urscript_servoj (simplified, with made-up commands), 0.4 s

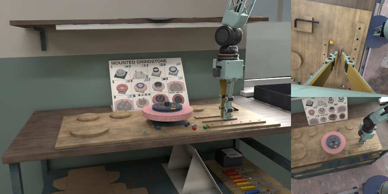R joints -26 29 129 0 22 116, 545 252 44, 0 0 -100, -100 1 0, 15. Torso joints 25. Base. Camera -508 852 381, 95 -21 -21, -23 -97 -3
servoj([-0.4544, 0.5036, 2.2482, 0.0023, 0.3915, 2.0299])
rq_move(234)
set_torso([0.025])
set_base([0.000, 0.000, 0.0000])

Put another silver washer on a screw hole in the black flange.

servoj([-0.5393, 0.4680, 2.1084, -0.0036, 0.5639, 1.9670])
rq_move(242)
set_base([0.000, 0.000, -0.0002])
